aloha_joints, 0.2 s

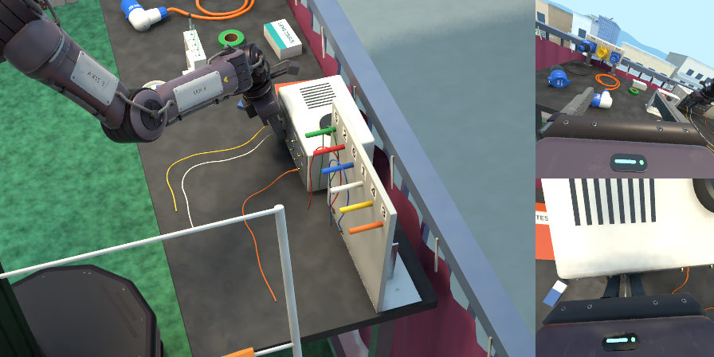R joints 28 12 -36 55 -16 -65 63, 589 -191 877, 25 -22 -94, -31 -94 14, 17. L joints -43 40 -1 88 16 42 -124, 377 397 996, 96 -26 -7, -23 -93 29, 110. Torso joints 945. Base. Camera -139 -1261 2186, 36 55 -75, 83 -56 -2
[-0.758, 0.699, -0.013, 1.534, 0.272, 0.727, -2.161, 1.00, 0.492, 0.217, -0.630, 0.964, -0.286, -1.134, 1.094, 0.15, 0.945, 0.000, 0.000, 0.000]

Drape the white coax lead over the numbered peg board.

[-0.758, 0.699, -0.013, 1.534, 0.272, 0.727, -2.161, 1.00, 0.494, 0.215, -0.631, 0.960, -0.285, -1.133, 1.093, 0.00, 0.945, 0.000, 0.000, 0.000]
